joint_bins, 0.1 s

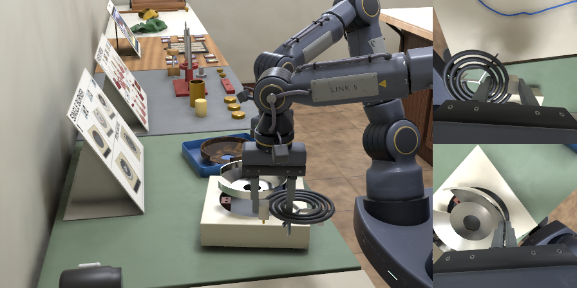R joints -7 12 15 104 -23 72 -99, 392 -156 130, 0 0 -100, -77 -64 0, 2. L joints -29 27 -8 81 -15 80 99, 473 101 164, 0 0 -100, 96 -28 0, 51. Torso joints 433. Base. Camera 750 928 653, -19 -90 -39, -98 21 -2

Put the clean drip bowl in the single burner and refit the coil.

128 127 128 129 128 128 128 0 128 128 128 128 128 128 128 95 128 128 128 128
